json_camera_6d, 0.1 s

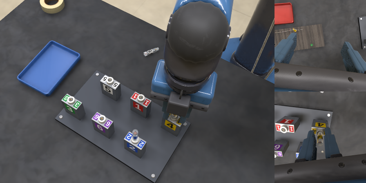R 72 39 569, -1 50 86, 96 24 -13, 20. L 261 102 404, -38 74 56, -64 -65 41, 94. Camera 595, 1 -51 -86
{"right": {"position": [0.072, 0.039, 0.569], "rotation": [0.272, -0.830, 0.487, 0.962, 0.241, -0.126], "gripper": 0.020}, "left": {"position": [0.261, 0.102, 0.404], "rotation": [-0.664, 0.199, -0.720, -0.642, -0.646, 0.413], "gripper": 0.094}}

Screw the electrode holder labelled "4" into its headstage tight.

{"right": {"position": [0.072, 0.039, 0.569], "rotation": [0.272, -0.829, 0.489, 0.962, 0.241, -0.126], "gripper": 0.006}, "left": {"position": [0.261, 0.102, 0.404], "rotation": [-0.664, 0.199, -0.721, -0.642, -0.646, 0.414], "gripper": 0.094}}
